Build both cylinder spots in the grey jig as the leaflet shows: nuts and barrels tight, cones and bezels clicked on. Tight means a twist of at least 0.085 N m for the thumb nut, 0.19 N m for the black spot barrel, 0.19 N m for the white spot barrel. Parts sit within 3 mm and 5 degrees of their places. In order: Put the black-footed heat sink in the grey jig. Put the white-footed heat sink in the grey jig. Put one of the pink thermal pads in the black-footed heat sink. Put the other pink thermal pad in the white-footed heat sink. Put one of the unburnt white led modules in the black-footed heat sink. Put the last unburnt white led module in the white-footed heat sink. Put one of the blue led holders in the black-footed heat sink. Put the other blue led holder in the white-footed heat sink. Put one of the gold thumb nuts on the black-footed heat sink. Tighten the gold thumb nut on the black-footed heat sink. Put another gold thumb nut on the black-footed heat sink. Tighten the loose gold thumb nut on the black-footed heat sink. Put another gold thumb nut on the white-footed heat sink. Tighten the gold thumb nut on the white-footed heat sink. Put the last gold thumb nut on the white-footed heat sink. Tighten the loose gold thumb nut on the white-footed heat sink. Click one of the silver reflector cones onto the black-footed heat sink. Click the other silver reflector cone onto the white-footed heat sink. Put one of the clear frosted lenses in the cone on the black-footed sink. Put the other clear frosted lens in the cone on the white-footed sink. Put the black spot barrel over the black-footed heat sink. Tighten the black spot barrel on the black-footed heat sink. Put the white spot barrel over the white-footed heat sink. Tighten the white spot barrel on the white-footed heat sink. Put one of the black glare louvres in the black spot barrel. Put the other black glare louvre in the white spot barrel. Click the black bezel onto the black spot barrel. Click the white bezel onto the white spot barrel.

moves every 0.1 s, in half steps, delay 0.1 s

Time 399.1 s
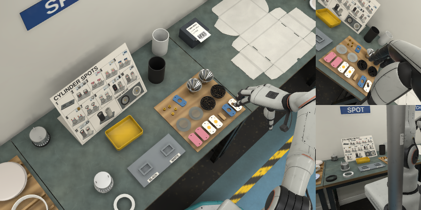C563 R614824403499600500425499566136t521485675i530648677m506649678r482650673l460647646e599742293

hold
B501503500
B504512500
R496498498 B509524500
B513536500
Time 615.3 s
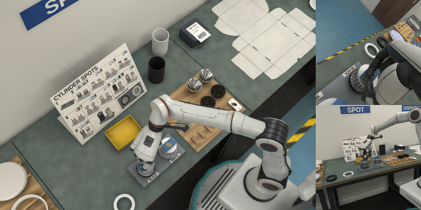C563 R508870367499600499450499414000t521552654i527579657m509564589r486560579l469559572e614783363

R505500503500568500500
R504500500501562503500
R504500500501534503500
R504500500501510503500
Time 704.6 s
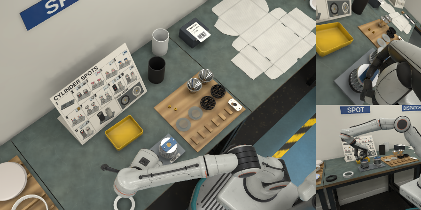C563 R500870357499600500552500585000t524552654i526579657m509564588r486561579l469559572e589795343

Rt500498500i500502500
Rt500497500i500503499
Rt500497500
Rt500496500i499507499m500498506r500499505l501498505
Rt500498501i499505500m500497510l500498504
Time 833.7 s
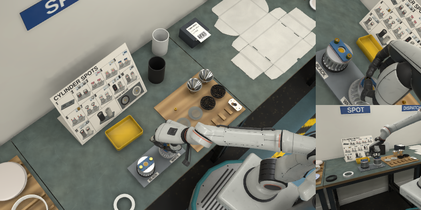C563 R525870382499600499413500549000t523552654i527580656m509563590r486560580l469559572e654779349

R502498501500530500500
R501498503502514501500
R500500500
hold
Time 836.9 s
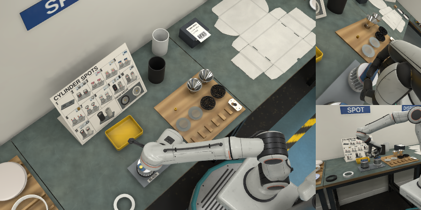C563 R525870380499600500563500578000t524552654i526580656m509564589r486561579l469559572e611783351

Rt501498500i500502500
Rt501498500i500502500
Rt501497500i500502500
Rt500496500i499504500
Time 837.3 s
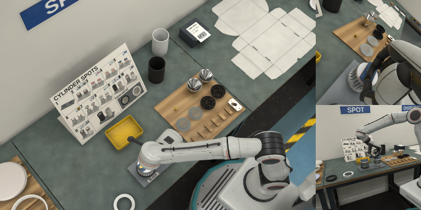C563 R525870380499600500564500577002t525550654i526582656m509564588r486561579l469559572e609784352

Rt500497500i499504500
Rm500499505r500498503l501498503
Rm500499508r500498505l500498505
Rt500500501m500500510r500497510l501496506
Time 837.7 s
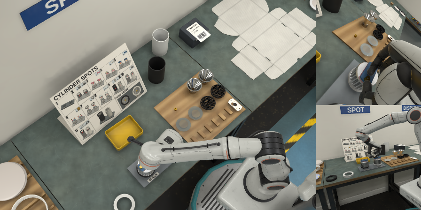C563 R525871380499600500564500577007t525547654i525587656m509563591r486560581l469558574e609784352

Rm500500509l501498507
Rm500501505r500500505l501500505
Rm500500503r500500503l500501504
Rm500500503r500500503l500500503
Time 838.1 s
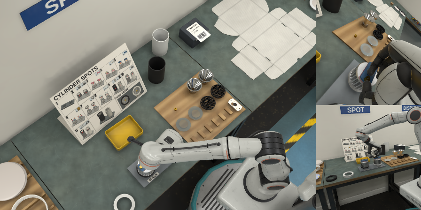C563 R525870380499600500564500577007t525547655i525587657m509563601r486558590l470556582e609784352

R502498501500496500500
R502494501498484499500m499500502r500499502
R504490502498466499500m499499502l501500501
R503492504500442500500m500499502
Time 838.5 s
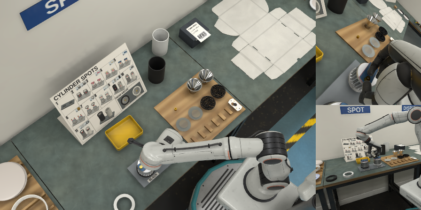C563 R525870380500600499557501582007t525547655i525587657m509563604r486557593l469555584e611783351

R503496504500422500500
R503496504499414502500
R504496502498414504500
R504496502500414504500
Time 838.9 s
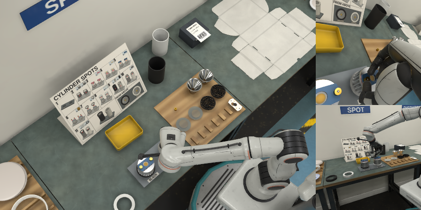C563 R525869381501600499502501600006t525547655i525587657m509562605r486557594l470555585e627779351

R501496503500414504500
R501496503500418504500
R501498503500422504500
R504498502500432504500
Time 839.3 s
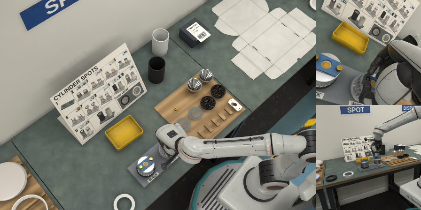C563 R525870381502600499442502581006t525547655i525587657m509562605r486557594l470555585e645778351

R503496504498446504500
R501496503498452504500
R499496502498454504500
R501498503499458502500
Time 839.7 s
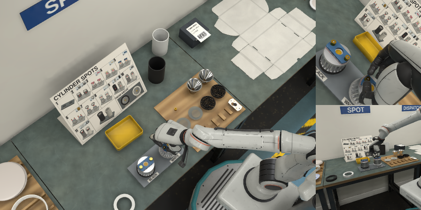C563 R525869381501600499413502549006t525547655i525587657m509562605r486557594l470555585e653778349

R500498504499460502500
R501498503499460502500
R499498502499460502500
R499500502499458502500
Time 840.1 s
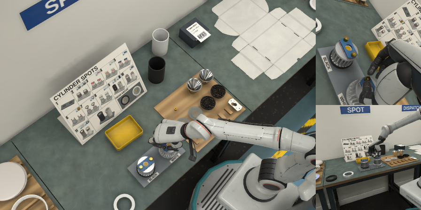C563 R525869381501600500402501520006t525547655i525587657m509562605r486557594l470555585e653778348

R499500502497458501500
R499498502497458501500
R499500502497458501500
R499502502497464501500
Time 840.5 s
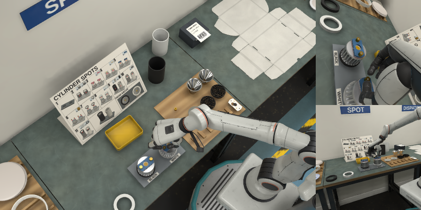C563 R524869381500600500401500487006t525547655i525587657m509562605r486557594l470555585e648778349

R500506500499474502500
R500504500499486502500
hold
hold
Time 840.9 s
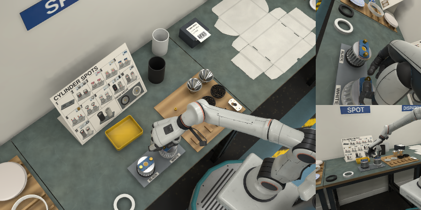C563 R524870381499600500405499470006t525547655i525587657m509562605r486557594l470555585e643778351

Rt500504500i501496500
Rt500505500i501495500
Ri501495500
Rt499498500i500495500
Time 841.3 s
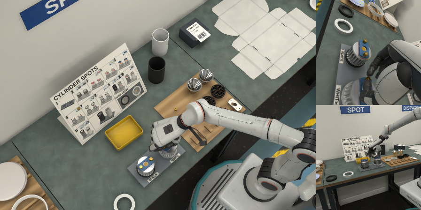C563 R524870381499600500404499470001t525550655i526583657m509562605r486557594l470555585e643778351

Ri500495500
Rt500500499i500499499
Rt501507497i501495496m500500497r500501497l500500498
Rt502513495i502490494m500499495r500500496l501500496
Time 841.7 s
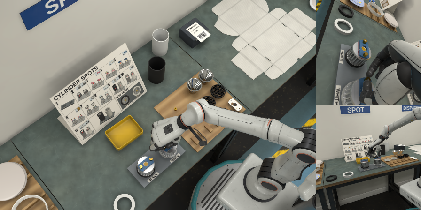C563 R524870381499600500404499471001t524549654i526580657m509562605r486557594l470555585e643778351

Rt502514494i503487493r500500496
Ri502488494m500500495r500500496l501501496
Rt501514494i502487494m500500495r500500496l501501496
Rm500500496r500500496
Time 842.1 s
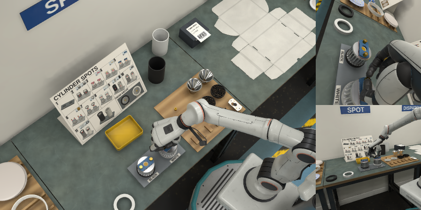C563 R524870381499600500404499471000t525551654i526579656m509561598r486557588l470556580e643778351

Rm500500496r499501496l500501497
R504500502500508500500i502487493m500500496r499501496l500501497
R504500502500528500500m500500496r500501496l500501497
R504500500500544500500t502514493m500501497r500501497l500501497
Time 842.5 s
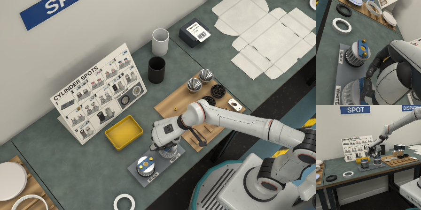C563 R524870382499600500403499476000t524552654i527579656m509561593r486558583l470558575e644778351

R504500500500548500500
R504502500500544500500m500502498r499502498l500501498
R504502502502542501500
R504500502502536501500
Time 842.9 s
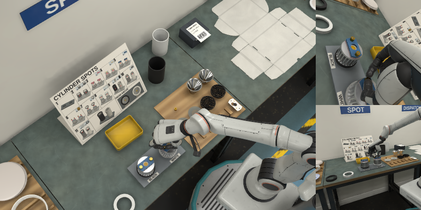C563 R524870382500600499401500510000t523552654i526579656m509563590r486559580l469559572e650778348

R504500500502520501500r500502499
hold
hold
R504502502500516500500
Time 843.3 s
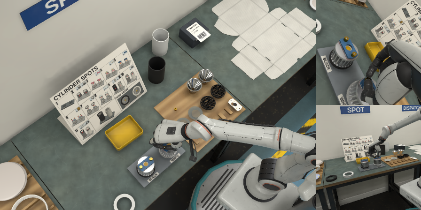C563 R525870382499600500403499523000t523552654i526579656m509564589r486561579l469559572e653779348

R504502502498534499500
R504502500498540499500
R504502500500544500500
R504502500501548498500
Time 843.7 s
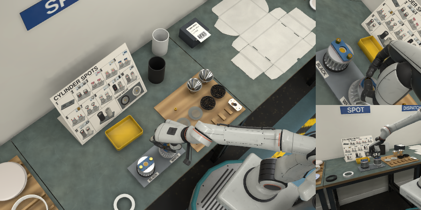C563 R525870382499600499411500546000t523552654i526579656m509564589r486561579l469559572e654779349

R504502500501548498500
R504502502501532498500
hold
hold
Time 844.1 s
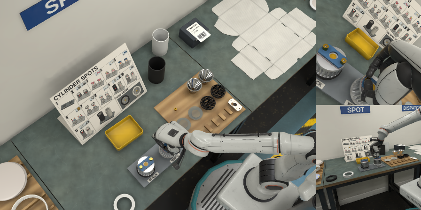C563 R525870382499600499427500569000t522552654i526579656m509564589r486561579l469559572e652778350

R504502500501530498500t505514493
R504502500500560500500
R503502499500570500500
R503502499501564498500
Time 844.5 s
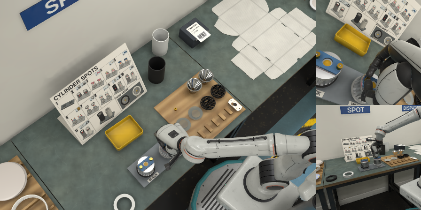C563 R525870382498600500449500586000t522552654i526579656m509564589r486561579l469559572e648778351

R503502499502540496500
hold
R502502501
hold
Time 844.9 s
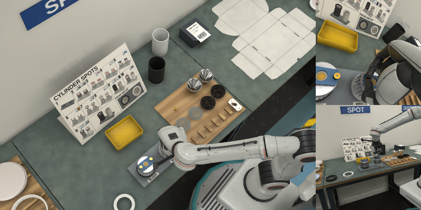C563 R525870381499600501471499596000t521552654i526579656m509564589r486561579l469559572e640778352

R502502501498506499500
R503502499498530499500t507515493
R503502499498556499500
R503502499500568500500
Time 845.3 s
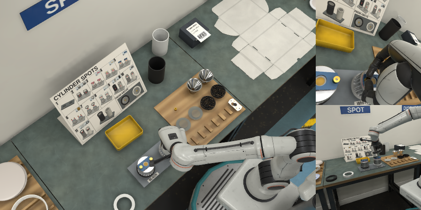C563 R525870381499600500486500599000t521552654i526579656m509564589r486561579l469559572e637778352

R502502496501566498500
R502502496499540497500
R501502498499514497500
hold
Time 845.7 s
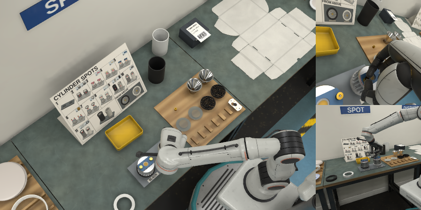C563 R525870381499600500523500597000t522552655i527579656m509564589r486561579l469559572e624780351

hold
R503502499498528499500
R503502499498556499500
R501504498500566500500t508515492i502489494
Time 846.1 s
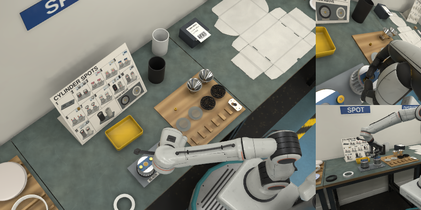C563 R526870381499600500537500593000t522552655i527578656m509564589r486561579l469559572e621780351

R499504497500562500500t506512494i501491496
R499504502499538497500t502504498i500497499
Rt499499500i500501500
R502504501498502499500t499498500i500502500
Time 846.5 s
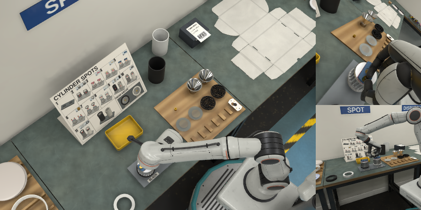C563 R525870380499600501566500575000t523552654i526578655m509564589r486561579l469559572e609784352

Rt500497500i500503500
Rt500497500i500503500
Rt500495500i499506500m500499502r500499502l500499502
Rt501497500i499506501m500499508
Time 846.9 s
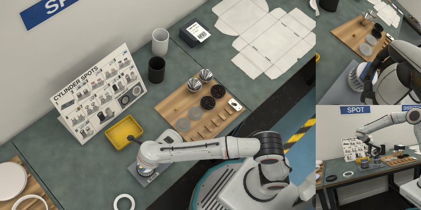C563 R525871380499600500567500574003t522549654i526582655m509564589r486561579l469559572e608784352

Rt502498500i499505501m500499508r500497508l500499506
Ri500501501m500500509r500498506l502496506
Rm500500508r500496506l501498508
Ri500499500m500499505r500498505l501499506
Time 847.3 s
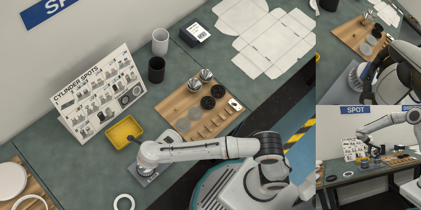C563 R525871380500600500567500574008t524546654i525587657m509562600r486558587l470555579e608784352

Rm499500503
Rm499500502r500500503l501500502
Rr500501502
R502498501500498500500m500500501r500501502
R502494501500486500500
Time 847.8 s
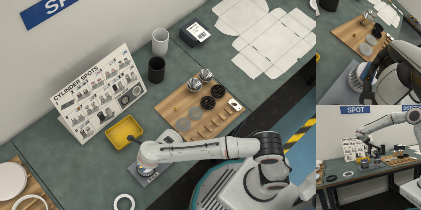C563 R525871380500600500567500574007t524546654i525587657m508562605r486556592l470555584e608784352

R503490504498468499500
R503490504498446499500
R504494502499428502500
R504496502501420503500
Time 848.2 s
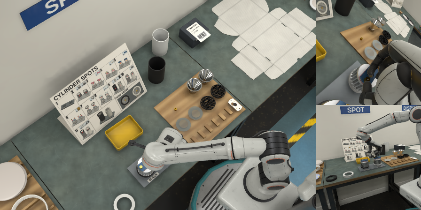C563 R525870381501600499547501588007t524546654i525587657m509561605r486557593l470555584e615782351

R504498502501420503500
R501498503499420502500
R501496503499420502500
R503496504500420504500
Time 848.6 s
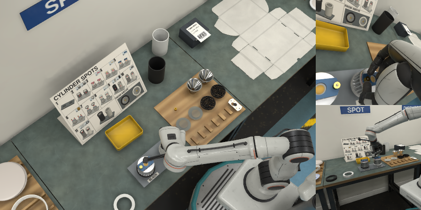C563 R525870381501600499488501599007t524546654i525587657m509561605r486557593l470555584e633778352

R504498502500424504500
R504500502500444504500
R501504503500466504500
R501504503501484503500
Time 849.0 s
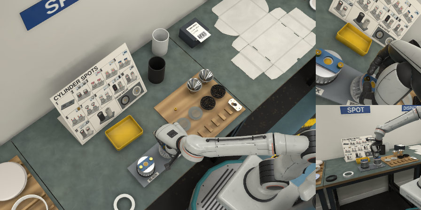C563 R525870382501600500438501578007t524546654i525587657m509561605r486557593l470555584e648778351

hold
R502498501
R502498501499500502500t500503500i500497500
Rt500505500i500495500
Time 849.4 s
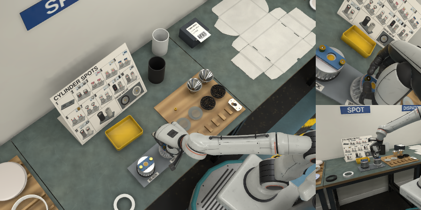C563 R525870382501600500432500574007t524546654i525587657m509561605r486557593l470555584e650778351

Ri500495500
Rt500503500i500495500
Rt500503500i500495500
Ri500500499
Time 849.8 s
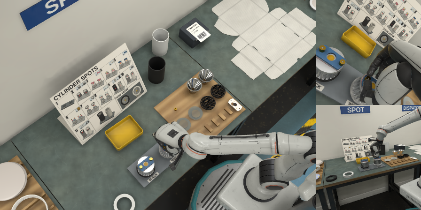C563 R525870382500600500432500573000t524551654i525583657m509561605r486557593l470555584e651778351

Rt501501499i501497498
Rt501506496i502491495m500500497r500501497l500501497
Rt502511494i503486493m500499495r500500496l501500496
Rt501513494i502486493r500500496l501501496
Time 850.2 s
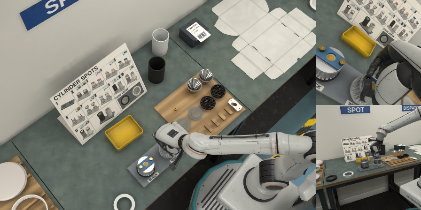C563 R525870382500600500432500574000t524552654i526581656m509562604r486557592l470556584e650778351

Rt502513494i502486493m500500495r500500496l501501496
R502500501500504500500t502514494m500500495r500500496
R502500501500528500500m500500496r499501496l500501497
R503500499500556500500m500500496r499501496l500501497
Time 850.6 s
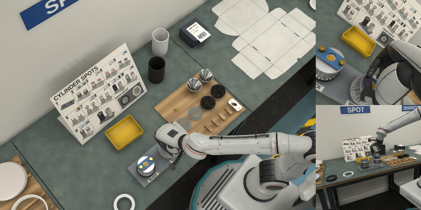C563 R525870382500600500433500574000t524552654i526580657m509561597r486557587l470557578e650778351

R503500499501568498500m500500496r500501496l500501497
R503502499501564498500m500500496r500501496l500501497
R501502498501540498500t505514493m500501497l500501497
Rm500502498r499502498
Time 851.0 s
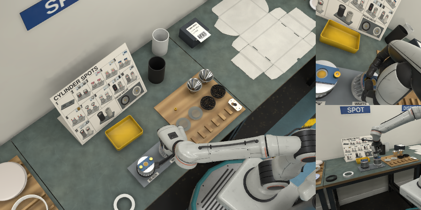C563 R525870382499600500472500596000t521552654i526580657m509561592r486558582l470558574e640778352

hold
Rt507514493m500502498r499502499
R504502500500506500500
R504502500500530500500
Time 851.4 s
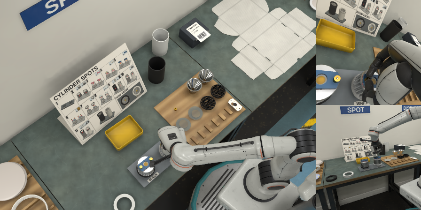C563 R525870381500600500478500598000t521552654i526580657m509563590r485560580l469559572e637778352

R503502499498554499500
R501502498498566499500
R501502498501566498500
R501502498501542498500
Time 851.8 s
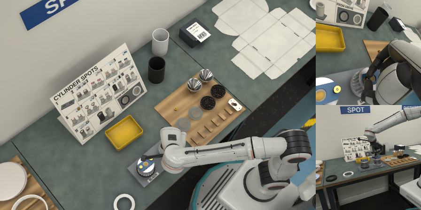C563 R526870381499600500512500599000t522552654i526579656m509564589r485560580l469559572e627779351

Ri502488494
hold
hold
R502502501498524499500
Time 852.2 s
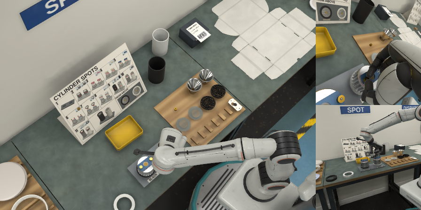C563 R525870381500600500530500595000t521552654i526579656m509564589r485560580l469559572e621780351

R503502499498548499500t507515492
R500504500501556498500
R498504499501554498500t506512494i502492496
R500504500498534499500t501504498i500497499
